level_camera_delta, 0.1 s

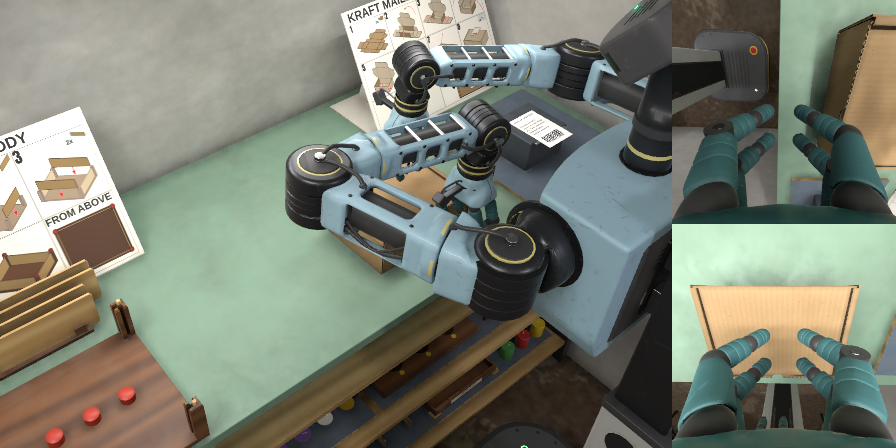R 127 864 1081, -4 100 4, 76 0 65, 28, tips 19 -22 130, 19 22 130, -19 22 130, -19 -23 130. L 227 885 930, -1 100 2, -65 -2 76, 20, tips 19 18 131, 19 -18 131, -19 -18 131, -19 18 131. Base. Camera 1808, 0 69 73, 100 0 0

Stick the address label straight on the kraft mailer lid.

R500484500500500500492t500503500i500496500m500496500r500505500 L500500500500500500501t500500500i500500500m500500500r500500500 B500500500
